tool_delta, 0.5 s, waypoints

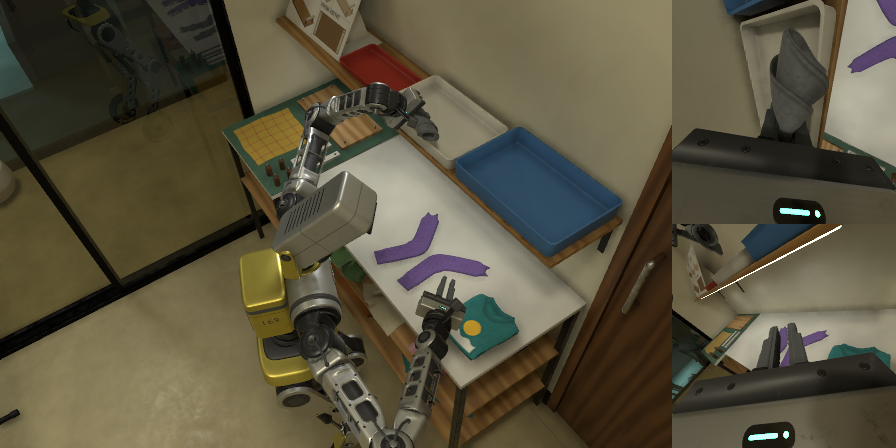R 161 1237 829, 31 17 94, 90 26 -34, 12. L 138 1043 1264, 61 70 37, -72 68 -11, 12. Base. Camera 2331, -8 76 65, 99 11 0

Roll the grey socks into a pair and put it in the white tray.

R500500500 L491429580490502473495 B500500500
